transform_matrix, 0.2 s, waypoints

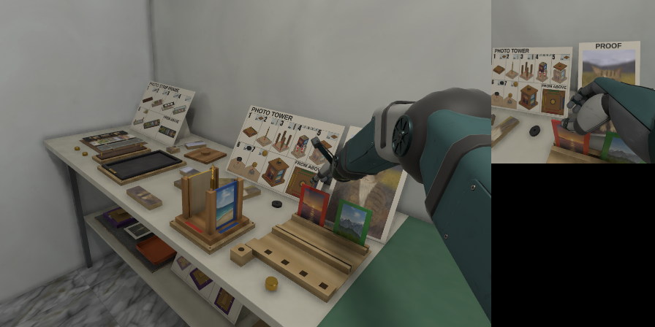R 422 -767 165, 64 -26 -72, -31 -95 6, 23, tips 15 28 124, 21 66 125, 4 66 125. Base. Camera 226 35 535, 44 -81 -39, -87 -50 5
matrix: 0.700 -0.310 0.643 0.422 -0.182 -0.949 -0.259 -0.767 0.690 0.064 -0.721 0.165; gripper: 0.023; thumb: 0.015 0.028 0.124; index: 0.021 0.066 0.125; middle: 0.004 0.066 0.125
base: 0.000 0.000 0.000

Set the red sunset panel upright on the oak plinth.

matrix: 0.699 -0.310 0.644 0.421 -0.179 -0.948 -0.262 -0.767 0.692 0.067 -0.718 0.166
